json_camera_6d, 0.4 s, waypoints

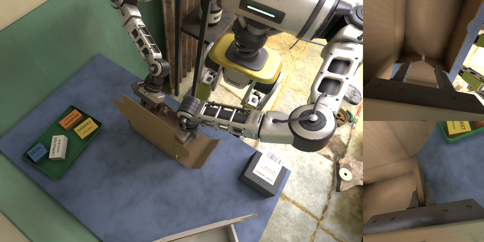R -163 -26 869, -40 79 46, -80 -55 25, 10. L 16 60 779, -4 44 90, 61 -71 37, 60. Base. Camera 802, 3 -44 -90
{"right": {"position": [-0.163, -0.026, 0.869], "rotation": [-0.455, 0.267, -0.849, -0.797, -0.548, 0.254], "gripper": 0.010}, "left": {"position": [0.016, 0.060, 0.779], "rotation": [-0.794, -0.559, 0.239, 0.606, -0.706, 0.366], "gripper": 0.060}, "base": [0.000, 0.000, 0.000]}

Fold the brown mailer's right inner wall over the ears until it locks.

{"right": {"position": [-0.170, -0.030, 0.868], "rotation": [-0.452, 0.257, -0.854, -0.786, -0.568, 0.245], "gripper": 0.000}, "left": {"position": [0.017, 0.064, 0.786], "rotation": [-0.794, -0.556, 0.244, 0.607, -0.709, 0.360], "gripper": 0.060}, "base": [0.000, 0.000, 0.000]}
